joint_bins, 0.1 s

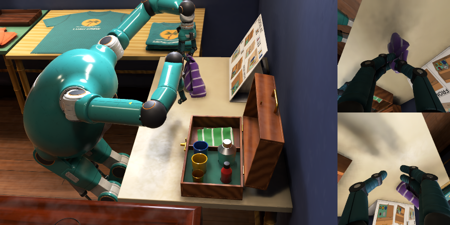R joints 122 52 -66 111 -75 78 133, 428 31 900, -5 33 -94, -70 66 27, 28, tips 0 -23 146, 12 22 146, -12 22 146. L joints 134 94 -79 111 -64 98 85, 456 286 966, 0 -7 -100, 81 59 -4, 0, tips 0 5 146, 12 -4 146, -12 -7 147. Torso joints 326. Base. Camera 640 -1384 1825, -14 81 -57, 99 13 -6

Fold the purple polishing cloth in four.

128 128 128 128 128 128 128 57 128 128 128 128 128 128 128 128 128 119 139 126 128 127 120 114 0 128 128 128 128 128 128 128 128 128 128 128 128 128
